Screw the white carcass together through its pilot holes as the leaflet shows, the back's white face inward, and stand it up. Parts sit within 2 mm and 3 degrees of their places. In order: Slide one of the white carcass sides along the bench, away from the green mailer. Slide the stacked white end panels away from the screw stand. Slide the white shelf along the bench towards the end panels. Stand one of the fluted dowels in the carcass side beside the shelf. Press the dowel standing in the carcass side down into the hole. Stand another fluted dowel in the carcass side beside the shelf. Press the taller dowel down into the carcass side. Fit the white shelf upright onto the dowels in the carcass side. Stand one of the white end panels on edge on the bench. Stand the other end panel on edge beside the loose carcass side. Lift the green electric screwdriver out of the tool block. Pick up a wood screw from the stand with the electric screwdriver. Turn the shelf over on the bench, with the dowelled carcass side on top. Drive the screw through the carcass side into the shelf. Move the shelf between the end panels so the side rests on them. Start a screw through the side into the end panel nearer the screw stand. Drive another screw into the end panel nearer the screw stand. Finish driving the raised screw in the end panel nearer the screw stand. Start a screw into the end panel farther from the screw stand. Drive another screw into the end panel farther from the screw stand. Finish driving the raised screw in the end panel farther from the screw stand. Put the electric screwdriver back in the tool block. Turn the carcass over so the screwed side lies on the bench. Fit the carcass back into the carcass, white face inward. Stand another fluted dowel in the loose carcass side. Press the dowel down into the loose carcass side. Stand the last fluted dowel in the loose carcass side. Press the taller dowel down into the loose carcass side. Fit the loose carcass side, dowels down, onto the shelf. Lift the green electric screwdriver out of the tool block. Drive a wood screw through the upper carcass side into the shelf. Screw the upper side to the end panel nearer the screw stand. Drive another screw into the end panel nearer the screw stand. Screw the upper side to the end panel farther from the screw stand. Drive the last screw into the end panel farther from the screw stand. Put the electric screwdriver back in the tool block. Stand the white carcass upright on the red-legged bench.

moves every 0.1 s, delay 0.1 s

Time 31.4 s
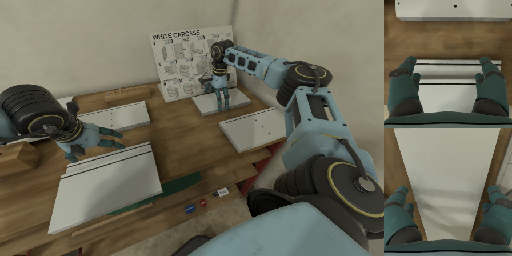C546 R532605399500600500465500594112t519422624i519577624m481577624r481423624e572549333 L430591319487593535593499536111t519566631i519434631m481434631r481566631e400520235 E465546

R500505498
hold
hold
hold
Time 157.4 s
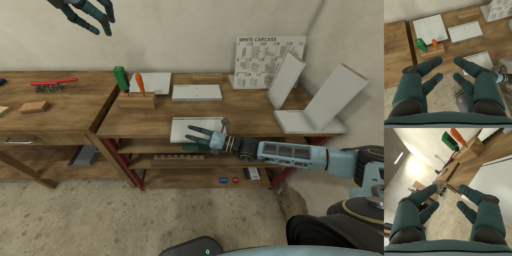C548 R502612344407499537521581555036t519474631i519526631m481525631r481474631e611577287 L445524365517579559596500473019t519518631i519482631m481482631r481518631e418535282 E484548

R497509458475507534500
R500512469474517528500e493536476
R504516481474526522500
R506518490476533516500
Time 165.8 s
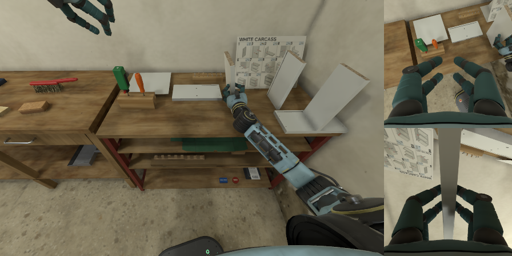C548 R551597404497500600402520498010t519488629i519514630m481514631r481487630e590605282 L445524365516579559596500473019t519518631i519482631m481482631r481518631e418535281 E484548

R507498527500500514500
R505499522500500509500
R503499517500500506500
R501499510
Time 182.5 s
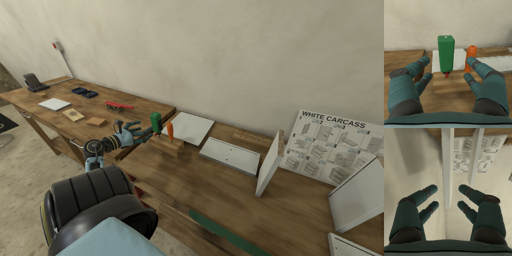C538 R628608230559500581419500559038t519473631i519527631m481527631r481473631e537598137 L446608387558517579580500441065t519541631i519459631m481460631r481541631e442621276 E547539

L502500500
hold
L501500500
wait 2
L502501504499500500500
L505502509
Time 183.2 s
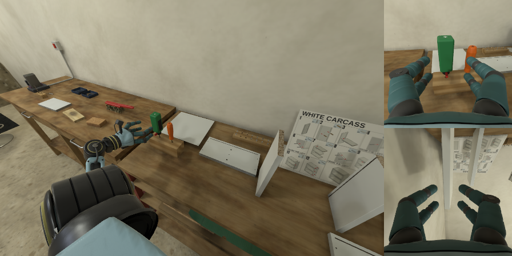C538 R628608230559500581419500559038t519473631i519527631m481527631r481473631e537598137 L446608387558517579580500441065t519541631i519459631m481460631r481541631e442621276 E547539

L508503516499499500500
L510505520
L512505523500498500500
L514505523
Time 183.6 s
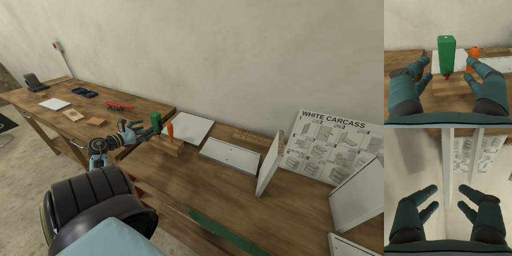C538 R628608230559500581419500559038t519473631i519527631m481527631r481473631e537598137 L448609391558518580581500441065t519541631i519459631m481460631r481541631e442621279 E547539

L514505523
L514504522500499500500e507501517
L514505521
L513504519
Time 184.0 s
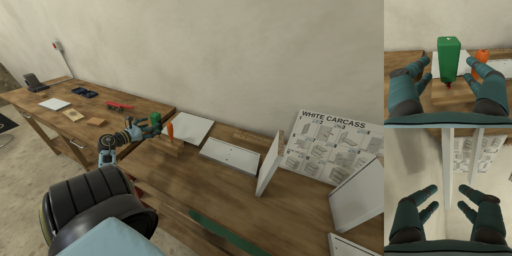C538 R628608230559500581419500559038t519473631i519527631m481527631r481473631e537598137 L452611398557517580581500442065t519541631i519459631m481460631r481541631e443621284 E547539

L512503516
L510502513
L506502508
hold
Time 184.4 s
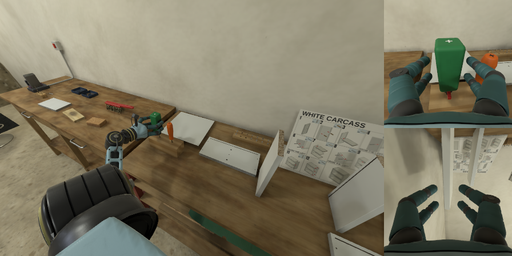C539 R628608230559500581419500559038t519473631i519527631m481527631r481473631e537598137 L456612404557518580582500442065t519541631i519459631m481460631r481541631e445621288 E547539

L501500501
hold
hold
Lt500495500i500505500m500505500r500496500
hold
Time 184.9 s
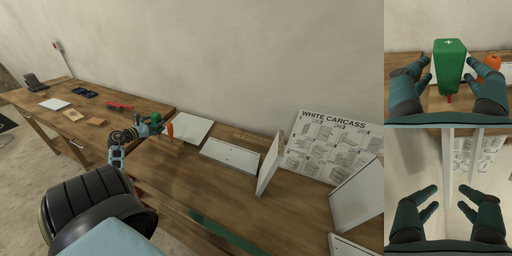C539 R628608230559500581419500559038t519473631i519527631m481527631r481473631e537598137 L457613405557518580582500442065t519541631i519459631m481460631r481541631e445621289 E547539

Lt500495500i500505500m500505500r500496500
Lt500495500i500505500m500505500r500495500
Lt500495500i500505500m500505500r500495500
Lt500495500i500505500m500505500r500495500
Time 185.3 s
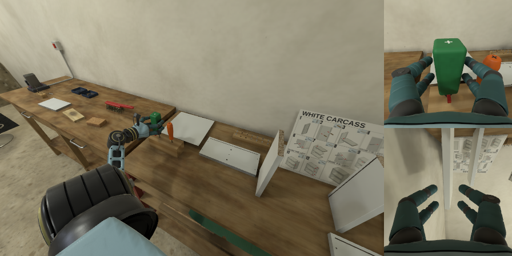C539 R628608230559500581419500559038t519473631i519527631m481527631r481473631e537598137 L457613405557518580582500442053t519534631i519465631m481465631r481536631e445621289 E547539

Lt500495500i500505500m500505500r500495500
Lt500495500i500505500m500505500r500495500
Lt500495500i500505500m500505500r500495500
Lt500495500i500505500m500505500r500494500
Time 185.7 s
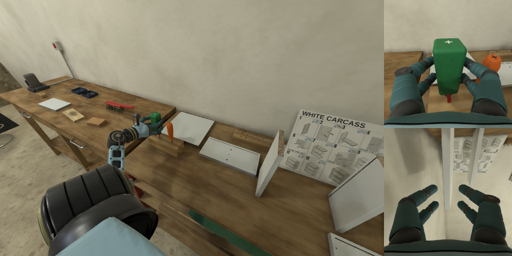C539 R628608230559500581419500559038t519473631i519527631m481527631r481473631e537598137 L457613405557518580582500442042t519529631i519470631m481471631r481531631e445621289 E547539

Lt500499500i500501500m500505500r500494500
Lm500500499r500498500
Lt500482494i500527491m500526491r500474491
Lt500466484i500548472m500548472r500453472
Lt500457473i500558452m500557452r500443452
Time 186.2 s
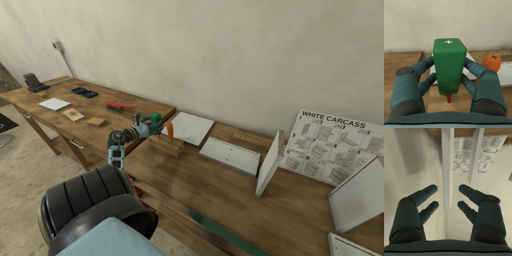C539 R628608230559500581419500559038t519473631i519527631m481527631r481473631e537598137 L457613405557518580582500442037t519526631i519472631m481473631r481527632e445621289 E547539

Lr500445453
Lt500460475r500446454
Lt500460476r500446455
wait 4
L499499499
hold
hold
L499493499
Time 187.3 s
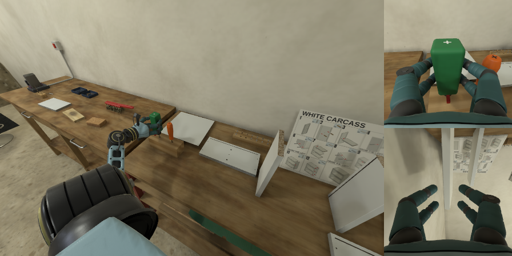C539 R628608229559500581419500559038t519473631i519527631m481527631r481473631e537598137 L457613405557518580582500442034t519524630i519473631m481474631r481524630e445621289 E547539

L500486499
L500476499
L500468499
L500460500500502500500e490493513
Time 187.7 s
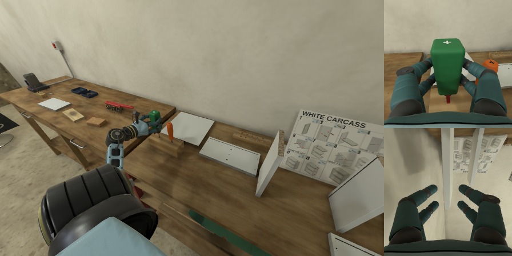C539 R628608229559500581419500559038t519473631i519527631m481527631r481473631e537598137 L457609405557518580582500442034t519524630i519473631m481474631r481524630e444620289 E547539

L501455502500504500500e487490520
L504456508500511500500e483484531
L510460513500518500500e480478542
L524467519500526500500e483471552
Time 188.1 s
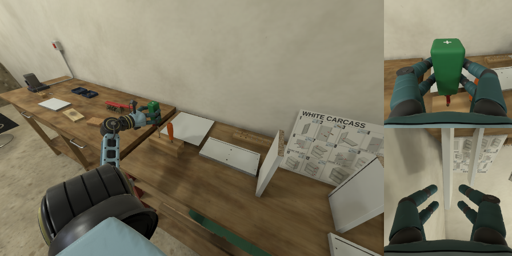C539 R628608230559500581419500559038t519473631i519527631m481527631r481473631e537598137 L457596406562518577578499437034t519524630i519473631m481474631r481524630e440618294 E547539

L539475523500530500500e490467557
L557482523500528500500e501469553
L570487520500524500500e511475545
L581492515500517500500e520484535
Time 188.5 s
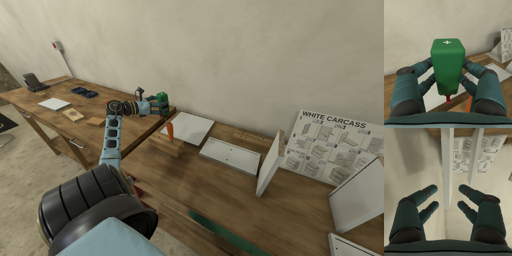C539 R628608229559500581419500559038t519473631i519527631m481527631r481473631e537598137 L471589413582518555556499417034t519524630i519473631m481474631r481524630e437608311 E547539

L587495511500511500500
L590497508
L591499506
L591500503501500500500e536503512
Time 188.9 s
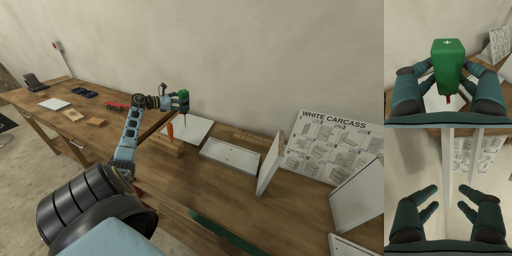C539 R628608229559500581419500559038t519473631i519527631m481527631r481473631e537598137 L497588417588518544545498411034t519524630i519473631m481474631r481524630e443604320 E547539

L592501502501498500500e540503510
L592501500501497500500e544503509
L593502500501495500500t500461477i500557451m500557451e546500508
L592502498501494499500e549499506
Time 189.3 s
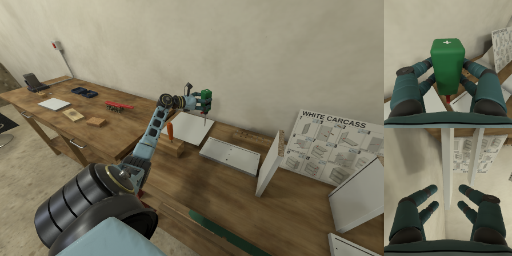C539 R628608229559500581419500559038t519473631i519527631m481527631r481473631e537598137 L525589419587519546547499412034t519524630i519473631m481474631r481524630e454604324 E547539

L591503498501493499500e553496504
L587503497501493499500e554494502
L580504497501494500500e553491501
L567506496501494500500
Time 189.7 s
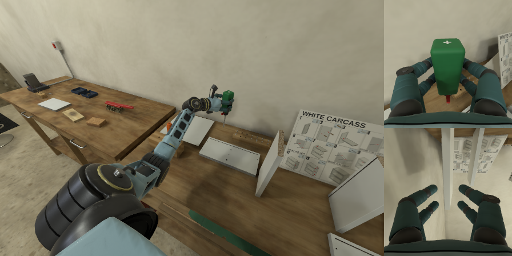C539 R628608229559500581419500559038t519473631i519527631m481527631r481473631e536598137 L552591419584519552553499415034t519524630i519473631m481474631r481524630e470604326 E547539

L553508496501495500500
L536509496
L522510496501498499500
L511510497
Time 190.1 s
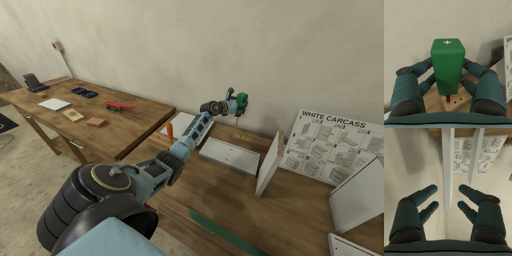C539 R628608229559500581419500559038t519473631i519527631m481527631r481473631e536598137 L568594419581519556557499418034t519524630i519473631m481474631r481524630e481601326 E547539

L504509498
hold
L500502498
hold
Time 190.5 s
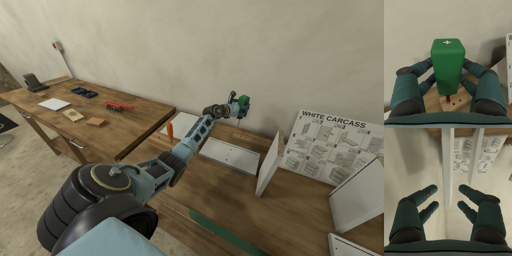C539 R628608229559500581419500559038t519473631i519527631m481527631r481473631e536598137 L570597419581518556557500418034t519524630i519473631m481474631r481524630e483601325 E547539

hold
hold
L499498499
hold
hold
L498497499
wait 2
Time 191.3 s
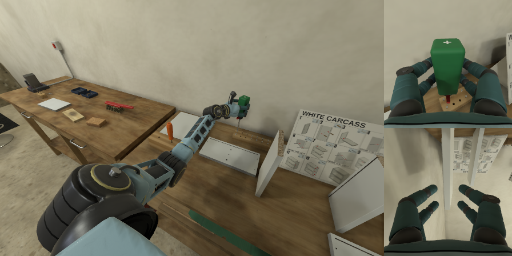C539 R628608229559500581419500559038t519473631i519527631m481527631r481473631e536598137 L570597419581518556557500418034t519524630i519473631m481474631r481524630e483601325 E547539

hold
L499502499
L499506499
L500510500
L500512500
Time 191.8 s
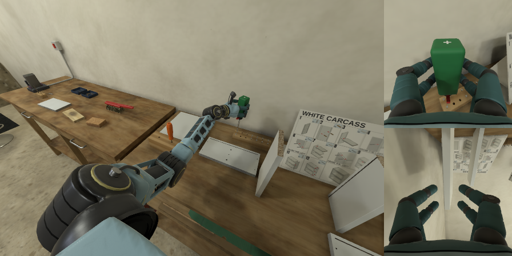C539 R628608229559500581419500559038t519473631i519527631m481527631r481473631e536598137 L570598419581518556557500418034t519524630i519473631m481474631r481524630e483601325 E547539

L500511500
L499508500
L498505499t500461478i500557450m500556450
L498503499
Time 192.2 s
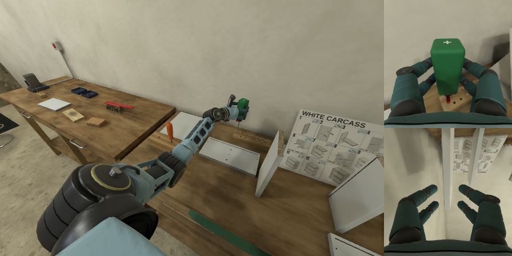C539 R628608229559500581419500559038t519473631i519527631m481527631r481473631e536598137 L570602419581518556557499418034t519524630i519473631m481474631r481524630e483602325 E547539

L498501498
L498500497
hold
L499500497
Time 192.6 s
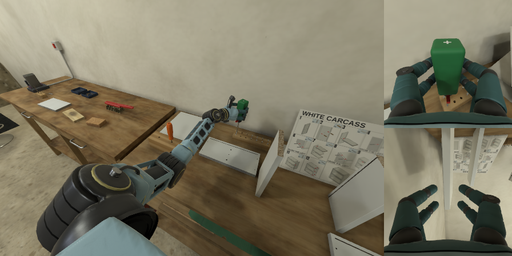C539 R628608229559500581419500559038t519473631i519527631m481527631r481473631e536598137 L569603419581518556557500418034t519524630i519473631m481474631r481524630e483602325 E547539

L501500497
L501500498
L501500499
L500500500
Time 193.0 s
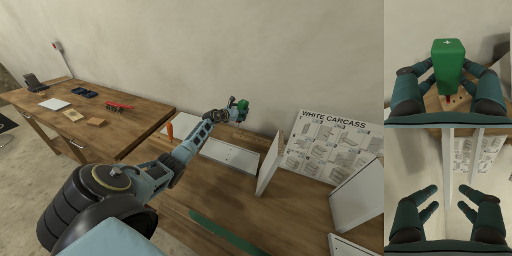C539 R628608229559500581419500559038t519473631i519527631m481527631r481473631e536598137 L570603419581518556557500418034t519524630i519473631m481474631r481524630e483602324 E547539

L500500501
L499501500
L499501500500500500500
L498502499
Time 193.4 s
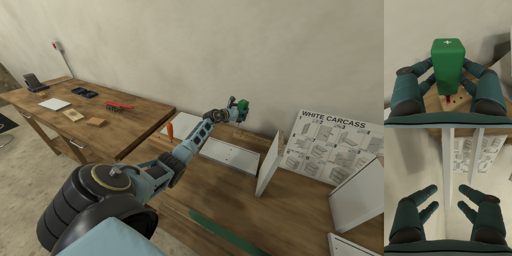C539 R628608229559500581419500559038t519473631i519527631m481527631r481473631e536598137 L570603419581518556557500418034t519524630i519473631m481474631r481524630e483602325 E547539

hold
L499501499
L499498499
L499494500
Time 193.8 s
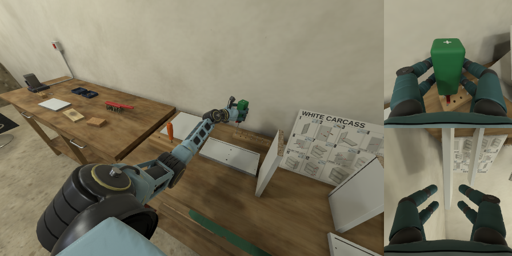C538 R628608230559500581419500559038t519473631i519527631m481527631r481473631e537598137 L570603419581518556557500418034t519524630i519473631m481474631r481524630e483602325 E547539

L499488500
L499481499e503498500
L499476498
L499474498
